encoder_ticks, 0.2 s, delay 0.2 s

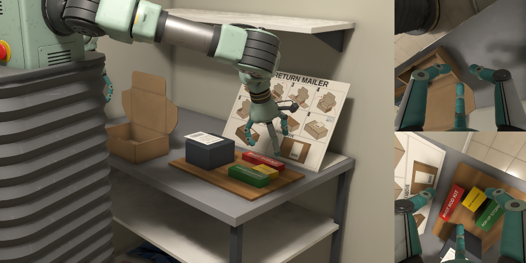R joints 62 62 -83 90 78 -71 -101, 539 -452 115, 31 -13 -94, -87 37 -34, 104, tips 0 -60 147, 52 30 147, -52 30 147. L joints 41 29 -34 98 103 -137 -15, 517 209 157, 7 -13 -99, 27 96 -10, 42, tips 0 29 147, 25 -15 147, -25 -14 147. Torso joints 457. Base. Camera -742 -944 592, 82 48 -31, 51 -86 1
2753,2752,1102,3072,2939,1236,904,104,0,-60,147,52,30,147,-52,30,147,2518,2378,1662,3159,3220,488,1876,42,0,29,147,25,-15,147,-25,-14,147,457,0,0,2048

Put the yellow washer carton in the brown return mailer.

2737,2741,1101,3052,2922,1259,897,105,0,-61,147,52,30,147,-53,31,147,2518,2378,1662,3159,3220,488,1876,42,0,29,147,25,-15,147,-26,-15,147,457,0,0,2048
